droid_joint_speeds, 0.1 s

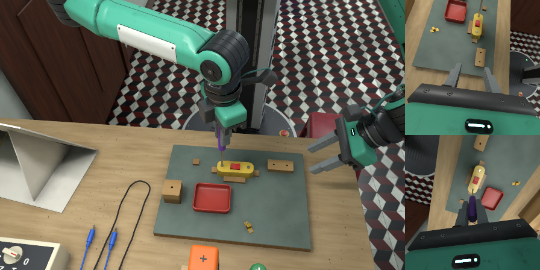R joints 78 5 -89 83 -102 88 -56, 562 92 157, 0 0 -100, 73 69 0, 16. L joints 9 42 -7 106 -100 85 -58, 518 293 102, 14 -65 -75, -98 -21 0, 48. Torso joints 702. Camera 993 222 700, -59 -24 -77, -33 94 -4

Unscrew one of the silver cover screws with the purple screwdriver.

[0.10, -0.01, -0.13, -0.02, 0.13, -0.09, -2.24, 1.00, 0.00, 0.00, 0.00, 0.00, 0.00, 0.00, 0.00, 0.56, 0.000]
